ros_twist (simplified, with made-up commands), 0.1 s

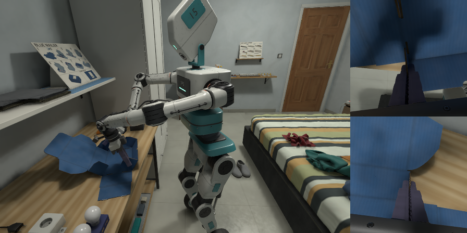R 618 -181 69, 73 -6 -68, -8 -100 0, 2. L 487 69 55, -30 3 -95, -8 -100 0, 2. Base. Camera 461 860 616, -27 -89 -37, -95 31 -3

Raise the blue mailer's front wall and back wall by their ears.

right_twist: {linear: {x: -0.025, y: 0.002, z: 0.000}, angular: {x: -0.04, y: -0.32, z: -0.03}}
right_gripper: {position: 0.000}
left_twist: {linear: {x: 0.022, y: -0.002, z: -0.004}, angular: {x: 0.02, y: 0.48, z: -0.02}}
left_gripper: {position: 0.000}
cmd_vel: {linear: {x: 0.000, y: 0.000}, angular: {z: 0.00}}
